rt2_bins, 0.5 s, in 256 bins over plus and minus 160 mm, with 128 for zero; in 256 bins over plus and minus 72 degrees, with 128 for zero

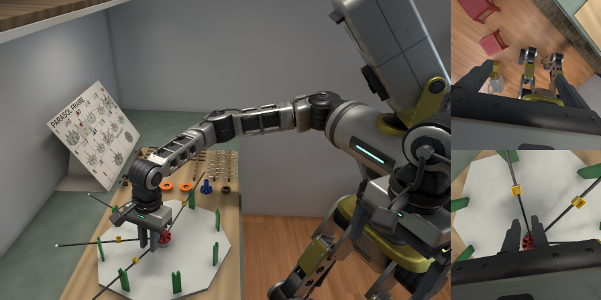R 573 -201 78, 8 7 -99, 66 -75 0, 20. L 282 199 322, 0 0 -100, 0 -100 0, 110. Base. Camera 650 372 701, -38 -77 -52, -90 43 3

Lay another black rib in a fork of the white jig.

0 90 77 173 126 131 109 208 128 128 128 128 128 128 0 128 128 128
